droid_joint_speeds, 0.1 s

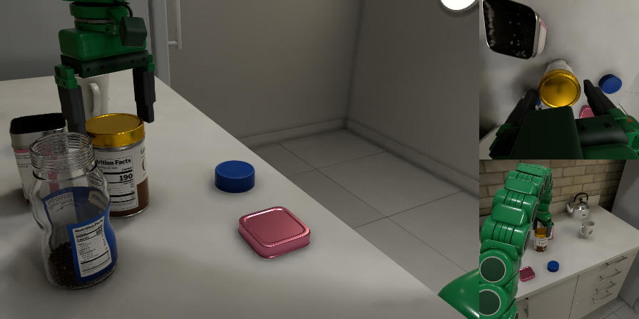R joints -55 11 4 18 -7 25 32, 466 495 131, 1 1 -100, 34 -94 0, 94. Camera -86 601 343, 79 -43 -44, -47 -88 2

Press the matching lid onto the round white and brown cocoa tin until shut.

[0.00, -0.04, -0.02, -0.07, 0.04, 0.13, -0.01, 0.00]
